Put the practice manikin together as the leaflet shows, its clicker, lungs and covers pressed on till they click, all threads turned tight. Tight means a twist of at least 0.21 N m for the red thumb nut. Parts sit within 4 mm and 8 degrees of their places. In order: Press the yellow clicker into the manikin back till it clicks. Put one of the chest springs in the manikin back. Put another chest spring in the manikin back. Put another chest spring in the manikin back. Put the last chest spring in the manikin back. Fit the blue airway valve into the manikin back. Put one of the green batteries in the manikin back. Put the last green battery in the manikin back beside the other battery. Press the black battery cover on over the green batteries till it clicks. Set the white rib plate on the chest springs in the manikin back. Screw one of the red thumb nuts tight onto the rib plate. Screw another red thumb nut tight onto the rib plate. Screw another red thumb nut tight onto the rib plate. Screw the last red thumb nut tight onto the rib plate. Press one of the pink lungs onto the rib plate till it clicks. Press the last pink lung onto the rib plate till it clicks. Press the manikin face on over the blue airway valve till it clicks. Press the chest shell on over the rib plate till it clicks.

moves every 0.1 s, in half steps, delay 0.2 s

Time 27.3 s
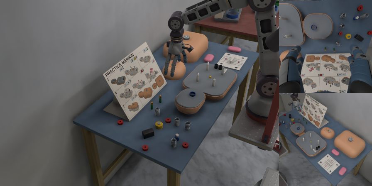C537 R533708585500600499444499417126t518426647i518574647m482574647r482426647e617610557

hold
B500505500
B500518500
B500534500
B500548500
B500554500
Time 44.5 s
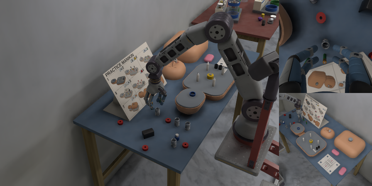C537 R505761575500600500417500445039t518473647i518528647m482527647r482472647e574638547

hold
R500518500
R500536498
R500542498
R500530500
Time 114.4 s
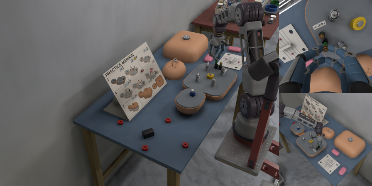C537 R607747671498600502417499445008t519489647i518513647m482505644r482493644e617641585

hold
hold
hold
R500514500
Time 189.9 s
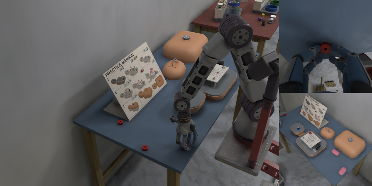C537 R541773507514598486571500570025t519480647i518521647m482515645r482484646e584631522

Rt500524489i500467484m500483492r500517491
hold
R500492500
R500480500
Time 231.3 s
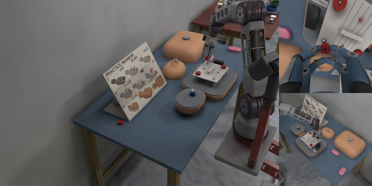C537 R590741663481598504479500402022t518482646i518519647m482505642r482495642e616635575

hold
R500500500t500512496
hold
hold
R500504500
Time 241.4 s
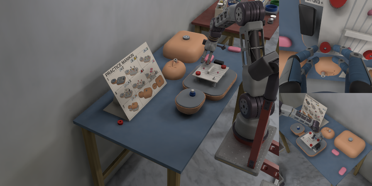C537 R591748664481598506469500405038t519473646i518527647m482526646r482474646e615637579

hold
hold
R500500500500502500500t500501500i500498500m500498500r500502500
R500500500500504500500t500505500i500494500m500495500r500505500
R500500500500506500500t500508500i500491500m500492500r500509500
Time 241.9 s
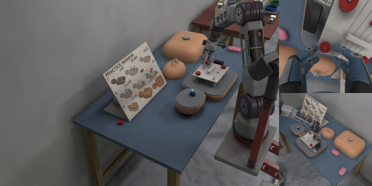C537 R590748663480598504481500402038t519473646i518527647m482526646r482474646e615637579

R502500502500510500500t500510500i500490500m500491500r500510500
R501500504500526500500t500504499i500492498m500493498r500507498
R503500505500548500500t500512495i500482492m500483493r500516493
R503500507500576500500t500519491i500470485m500475487r500525487
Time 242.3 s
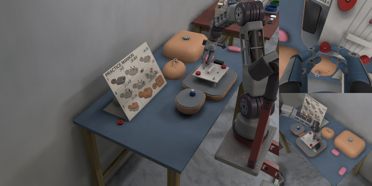C537 R591748663480598505477500403026t519479647i518521647m482519646r482481647e615637579

R506500510500596500500t500520491i500470485m500477488r500523488
R508498510502604500500t500523490i500468484m500483491r500518491
R508498508502604502500
R509498506502602502500r500516492
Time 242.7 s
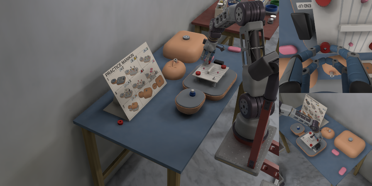C537 R591748665485598513435500424023t519480646i518519646m482505641r482494641e615636577

R511498505500600500500m500483492
R512498503500600500500
R512498501500602500500
R513498499500604500500
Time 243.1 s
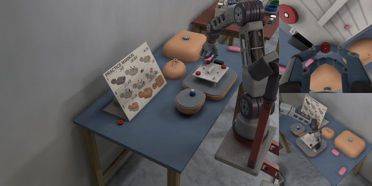C537 R594748666497598520401500485022t519481646i518519646m482505641r482495641e613635575

R511498496500608500500
R511498494502612500500
R510498492502616500500
R510498490500620502500
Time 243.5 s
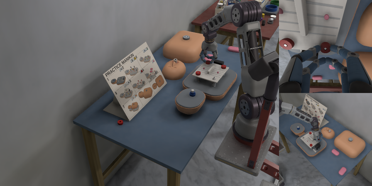C537 R596748665511598516416500554022t519481646i518519646m482505642r482494641e610636576

R506498489500622502500
R505498487500622502500
R501498486500622500500
R499498487500622500500
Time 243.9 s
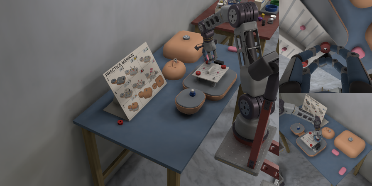C537 R598748663519598503483500599023t519481646i518519646m482505642r482494641e608639581

R496498489500622500500
R494498489500622502500
R494498490500620502500
R492498492500620502500
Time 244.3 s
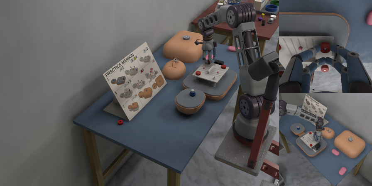C537 R597748660516598488563500578022t519481646i518519646m482505642r482494641e608642586

R489498495500622500500
R488498497500622500500
R490500500500622502500
R489498504502622502500
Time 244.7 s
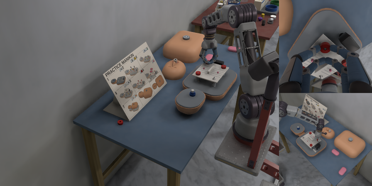C537 R594748659501598480600500505022t519481646i518519646m482505642r482494641e611643588

R490498506500622502500
R492498508500622502500
R494498507500604502500
R495498505500574500500
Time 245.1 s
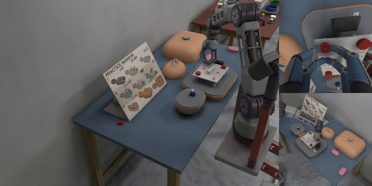C537 R592748660486598486570500429022t519481646i518519646m482505642r482494641e614641585

R497498503500542500500
R498500502500518500500
hold
hold
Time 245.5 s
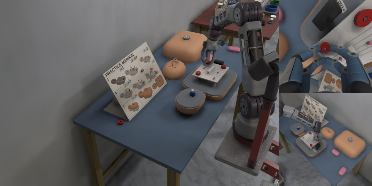C537 R591748662481598496522500402022t519481646i518519646m482505642r482494641e615639582

Rt500521491i500469485m500484491
R498498498500498500500t500510496i500484494m500492496r500508496
R498498498500494500500t500499500i500499500m500499500r500501500
R498500498500484500500i500501500m500501500r500499500
R501500496500468500500
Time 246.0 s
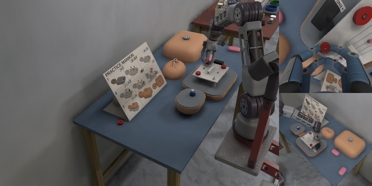C537 R591748662480598496520500402023t519480646i518519646m482505642r482494642e615639582

R504500493500432500500t500500499i500501500m500501500r500500499
R506500489500398498500t500499500m500501500r500499500
R508500490498382498500t500496500i500505500m500506501r500494501
R510500492498378498500t500493500i500506500m500514503r500486503
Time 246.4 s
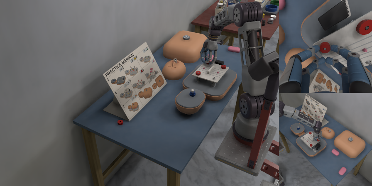C537 R591748660483598490551501414028t519478646i518521646m482507642r482492642e615640583

R513500495498378500500i500505500m500516503r500485503
R513498497500376500500t500498500i500502500m500513503r500487503
R514500501498378500500t500501501m500508502
R512500503498378498500t500502500
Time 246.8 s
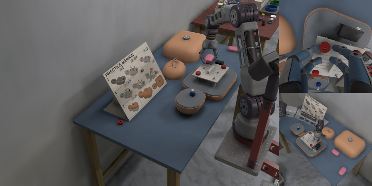C537 R594748658496598481598500482039t519471646i518527647m482520645r482480645e612643587

R513500507500378498500r500498501
R510498508500376500500m500501500
R510500510498376500500m500501500
R506502511498378498500r500499500
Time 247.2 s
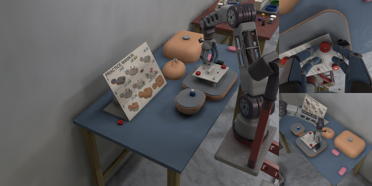C537 R597748659513598485577500563038t519473646i518527647m482525646r482475646e609643587

R503500513500378498500
R501498515500378500500
R497498512500378500500
R495500513500378500500
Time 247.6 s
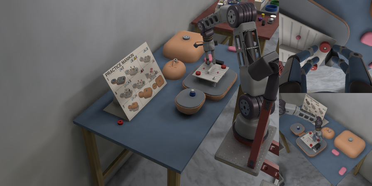C537 R598748662520598500502500600038t519473646i518527647m482526646r482474646e608641583

R492500510500378498500
R492500508498382498500
R490500506498388498500
R490500506500394500500
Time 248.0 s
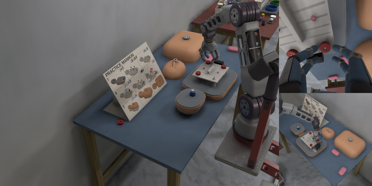C537 R597748665513598515426500567038t519473646i518527647m482526646r482473646e610637578

R487500501500396500500
R488500499500398500500
R488502497498398498500
R491500496500398498500
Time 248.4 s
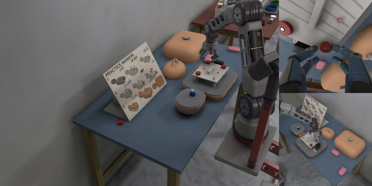C537 R594748666500598520400500499038t519473646i518527647m482526646r482473646e612635575

R489500494500396500500
R493500492498394500500
R492502492498390498500
R493500492500402500500
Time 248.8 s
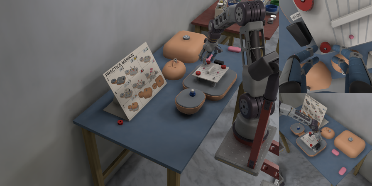C537 R592748665487598515425500434038t519473646i518527647m482526646r482473646e614636575

R495500493500426500500
R499500494500456500500
R499502496500480500500
hold
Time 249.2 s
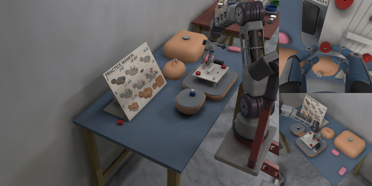C537 R590748663481598505477500403038t519473646i518527647m482526646r482473646e615637579

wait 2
Rt500502500i500497500m500497500r500503500
R500500502500502500500t500506500i500493500m500493500r500507500
R500500502500506500500t500509500i500490500m500490500r500510500
R502500502500510500500t500505501i500499500m500499500r500504500
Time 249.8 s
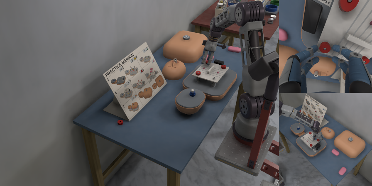C537 R590748663480598504481500402035t519474646i518525647m482525646r482474646e615638579

R502498502500528500500t500505498i500490497m500491497r500509497
R503500505500548500500t500513495i500478491m500481492r500519492
R503500507500576500500t500521490i500467484m500470485r500529485
R506500510500596500500i500469485m500477488r500523488
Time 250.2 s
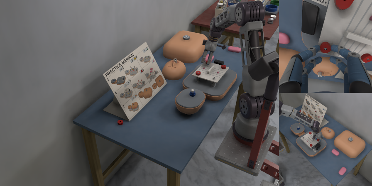C537 R591748664481598507468500405026t519479646i518521647m482517645r482484645e615637579

R508498510502604500500t500523490i500467484m500483491r500517491
R508498508502602500500m500483492r500516492
R509498506502602500500
R511498505500602502500t499522491
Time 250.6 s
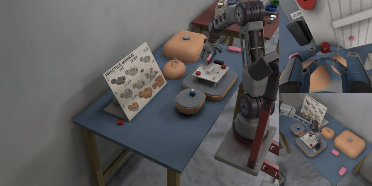C537 R592748665489598517417500444022t519481645i518519646m482505641r482495641e614636576

R512498503500602502500
R512498501500602500500
R513498499500604500500
R513498497500608500500
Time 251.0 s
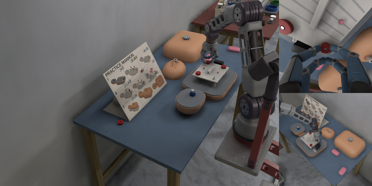C537 R595748666502598519401500512022t518481646i518519646m482505641r482494641e612635575

R511498494500612500500
R510498492500616500500
R510498492502618500500
R508498490500620500500
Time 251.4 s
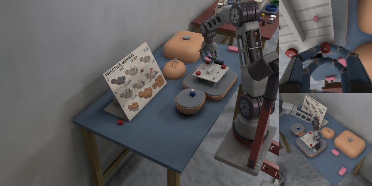C537 R597748665515598512436500577022t518481646i518519646m482505641r482494641e610637577

R505498487500622500500
R503500486500622500500
R501498488500622500500
R499498487500622502500
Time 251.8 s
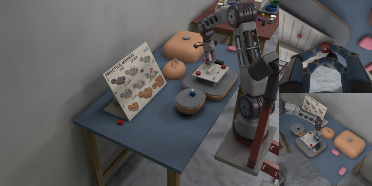C537 R598748662520598497515500599022t518481646i518519646m482505641r482494641e608640582

R496498489500622502500
R494500490500622502500
R492500492500622500500
R489498494500622500500
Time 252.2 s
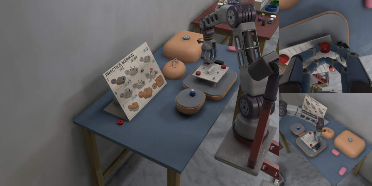C537 R596749659511598484584500555022t518480646i518519646m482505641r482494641e609643586

R488498497500622502500
R490500500500622502500
R489500502500620502500
R489500504500620502500
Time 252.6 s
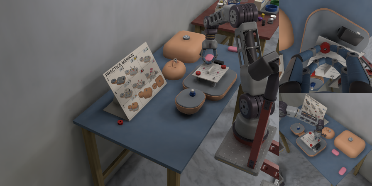C537 R593749659495598481596500473022t518480646i518519646m482505641r482494641e612643587

R490498506500622502500
R492498507500604502500
R495500505500574502500i499468484r500517491
R497500503500542500500
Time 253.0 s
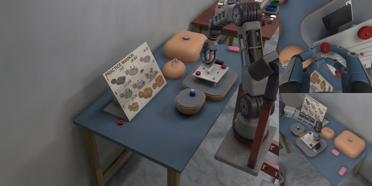C537 R591748661482598491545500411022t518480646i518519646m482505641r482494641e614641584

R498498502500520500500i499468484
Ri499468484
Ri499468484
Rt501522490i499469485m500484491
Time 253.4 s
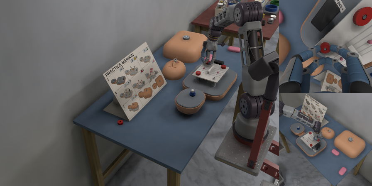C537 R591748662481598496519500402022t518481646i518519646m482505642r482494641e615639582

R498500500500498500500t500511496i499484494m500492496r500508496
R498500498500496500500t499500500i500499500m500499500r500501500
R498500498500488500500t499499500i500501500m500501500r500499500
R499500496500476500500
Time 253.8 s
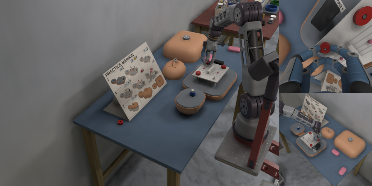C537 R591749662481598496520500402023t519480646i518519646m482505642r482494642e615639582

R501500494498448500500t500500499m500501500r500499500
R504500491498412500500t500499500i500501500m500501500
R506500491498388500500t500496500i500505500m500506501r500494501
R510500490500382500500t500493500i500507500m500514503r500487503
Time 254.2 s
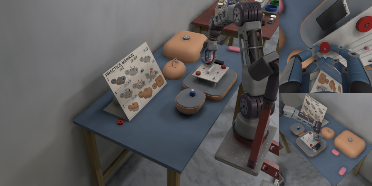C537 R591748661483598491544500410027t518477646i518521647m482507642r482492642e615640583

R511500494500380500500m500516504r500485504
R513498497500380500500t500498500i500502500m500513503r500487503
R513500499498380498500t500502500m500508502
R514500501498380498500r500496501
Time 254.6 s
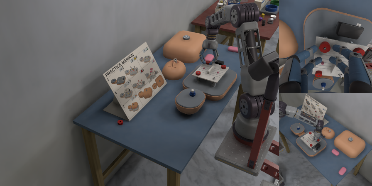C537 R593748659494598481596500472040t518471646i518527647m482520645r482480645e613642587

R513500505500380500500
R513500507500380500500m500502500r500498501
R510500508500380498500m500501500r500499500
R508500512500380498500
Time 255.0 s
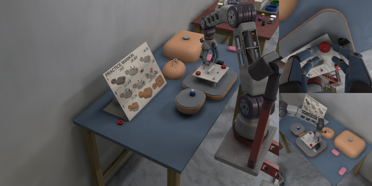C537 R596748659510598483585500553037t518473646i518527647m482525647r482475647e610643587

R504500511498380500500
R503498513498380500500
R499500512500380498500
R497500514500380498500
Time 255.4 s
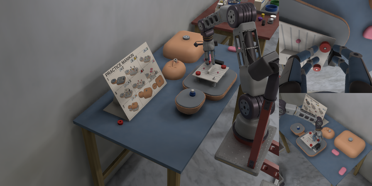C537 R598749662519598496516500599037t518474646i518527647m482526647r482474646e608641584

R493500513500382500500
R494500511498384500500
R492498507500398500500
R493500505500424498500
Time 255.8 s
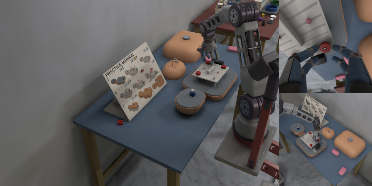C537 R597749665515598512438500578037t518474646i518527647m482526647r482474646e609638579

R495500503500456500500
R498500502500480500500
hold
hold
